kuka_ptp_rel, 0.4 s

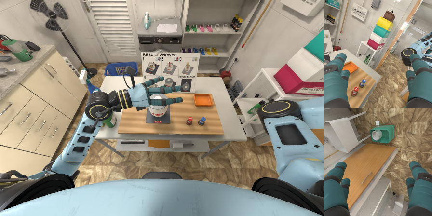R joints 61 22 56 116 -96 -102 -129, 80 -612 465, -58 -33 -75, 82 -19 -55, 112, tips 19 -66 131, 19 66 131, -19 66 131, -19 -66 131. L joints 6 27 -21 141 -116 49 -84, 394 -19 423, 40 -91 -7, -81 -39 44, 112, tips 19 66 131, 19 -66 131, -19 -66 131, -19 66 131. Torso joints 844. Base. Head 1 56. Camera 124 0 702, 56 1 -83, 2 -100 0

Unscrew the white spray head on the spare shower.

R: PTP_REL {A1 -26.71, A2 -2.99, A3 -18.12, A4 4.17, A5 10.12, A6 6.35, A7 -8.07}
L: PTP_REL {A1 0.07, A2 0.00, A3 0.05, A4 0.02, A5 0.03, A6 0.06, A7 0.08}
